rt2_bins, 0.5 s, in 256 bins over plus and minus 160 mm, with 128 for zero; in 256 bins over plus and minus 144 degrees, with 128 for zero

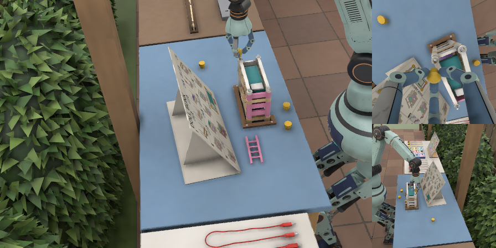R 343 -237 206, 1 -1 -100, -59 81 -1, 21, tips 0 -19 146, 16 9 146, -15 9 146. Base. Camera 548 1048 1164, 1 -70 -71, -99 8 -10

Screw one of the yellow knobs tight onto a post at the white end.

0 125 128 126 128 128 128 245 128 128 128 128 128 128 128 128 128 128 128 128
